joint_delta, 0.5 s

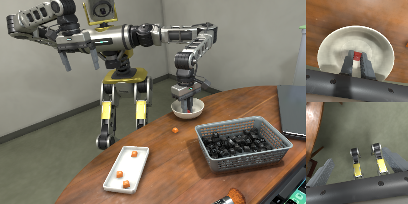R joints 115 6 -88 81 -66 98 -103, 402 39 243, 0 0 -100, 0 -100 0, 110. L joints 62 84 -69 107 85 -84 68, 369 423 20, 0 0 -100, 71 -71 0, 16. Torso joints 274. Camera 1039 456 432, -86 -22 -47, -18 98 -13

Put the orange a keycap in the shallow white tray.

L503501504501503494500524
